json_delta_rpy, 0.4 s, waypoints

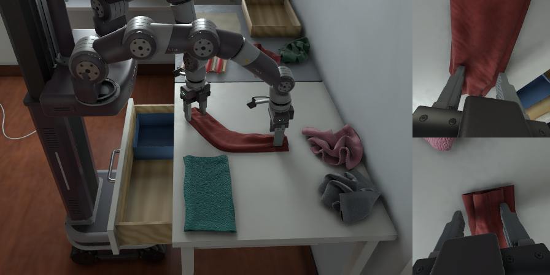R 623 -189 161, 6 1 -100, 0 -100 -1, 60. L 354 -59 157, -1 0 -100, -84 -54 0, 52. Base. Camera 320 -1126 1015, 5 74 -67, 100 -5 2

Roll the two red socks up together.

{"right": {"position": {"x": 0.1, "y": 0.2, "z": 10.6}, "rotation": {"roll": -0.4, "pitch": 0.0, "yaw": 0.3}, "grip": 0.60}, "left": {"position": {"x": -0.2, "y": -0.1, "z": 6.6}, "rotation": {"roll": 0.0, "pitch": -0.1, "yaw": 0.0}}}
